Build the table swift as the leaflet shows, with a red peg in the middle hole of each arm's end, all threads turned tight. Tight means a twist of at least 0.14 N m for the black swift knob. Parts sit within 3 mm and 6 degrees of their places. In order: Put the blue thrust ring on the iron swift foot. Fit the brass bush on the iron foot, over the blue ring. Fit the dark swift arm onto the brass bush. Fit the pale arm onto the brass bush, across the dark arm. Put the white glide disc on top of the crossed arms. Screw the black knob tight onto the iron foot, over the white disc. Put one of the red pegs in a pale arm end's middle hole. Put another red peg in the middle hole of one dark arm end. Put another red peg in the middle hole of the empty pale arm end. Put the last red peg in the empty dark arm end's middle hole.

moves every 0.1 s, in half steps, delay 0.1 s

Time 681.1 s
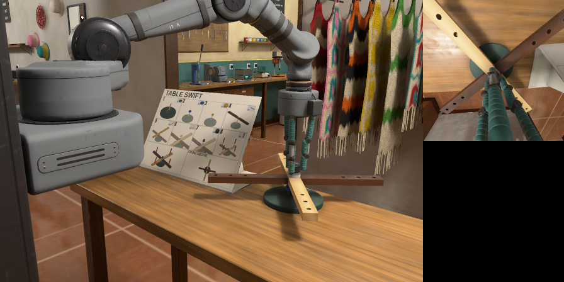C514 R556575483500600500402500521030e506476462

R500500500501610502500
R500500500500608500500
R501500502500602500500
R501500502500564500500
R501500502500522500500
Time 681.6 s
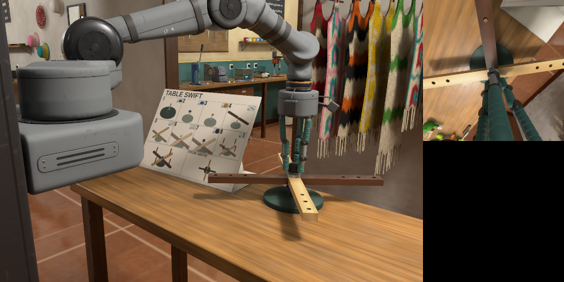C514 R555575483500600500455500589030e505479462

hold
hold
R501500502500494500510
R501500502500484500509
R500500500500448500500
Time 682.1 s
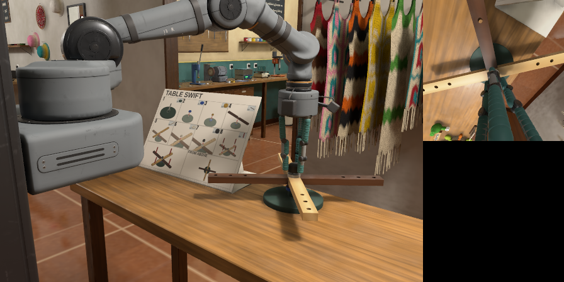C514 R556575483500600500452500588037e506479462

R497500500500412500500
R500498500500394500500
R500500500501392502500
R500502500501392502500e507492499
R500500500502392499500
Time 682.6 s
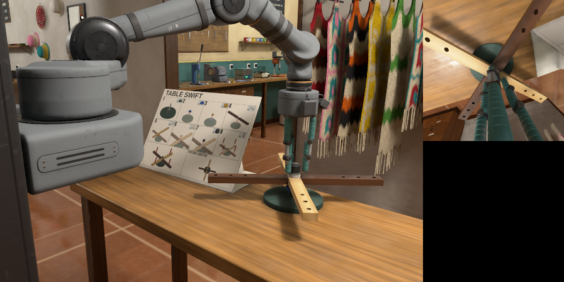C514 R556576483500600500400500503039e507476462

R498498501502392499500
R500500500500392500500
R502500499500390500500
R502500499500392500500
R500500500500392500500e506494500
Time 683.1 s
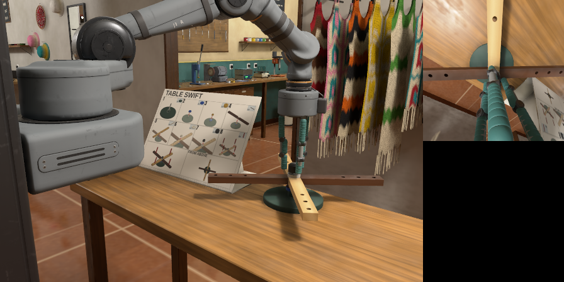C514 R556575483500600500445500416039e509472462

R498500501500392500500
R500500500500392500500
R500500500501392502500
R502500499501390502500
R500500500500392500500
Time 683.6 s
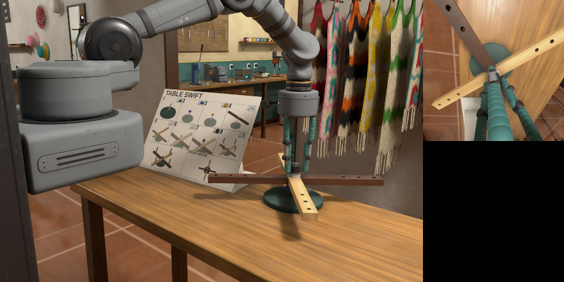C514 R556575483500600500544500410039e511469462

R500500500500392500500
R500500500500392500500e504494499
R500500500500392500500
R497500500500392500500
R500500500500392500500
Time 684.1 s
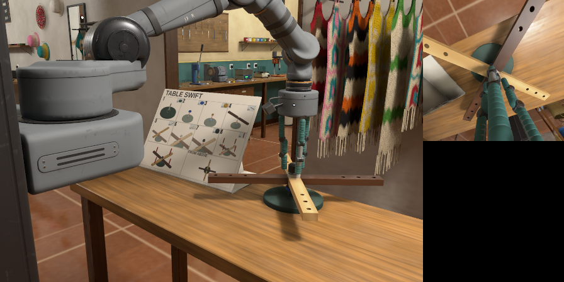C514 R555575483500600500599500490039e513467462

R502500499500390500500
R502500499500390500500
R500500500500392500500
R500500500500392500500
R500500500500400500500e504498499
